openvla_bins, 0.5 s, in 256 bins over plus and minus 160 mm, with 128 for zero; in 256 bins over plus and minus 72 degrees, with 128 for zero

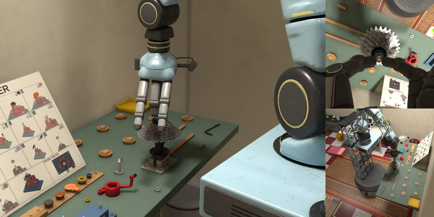R -11 11 1217, 0 93 36, -18 36 -92, 10, tips 0 -19 158, 30 125 157, 0 14 160, -30 125 157. Camera 618, 0 -93 -36

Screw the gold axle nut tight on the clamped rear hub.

128 128 128 128 135 131 0 128 139 122 128 120 135 128 115 119 128 120 135
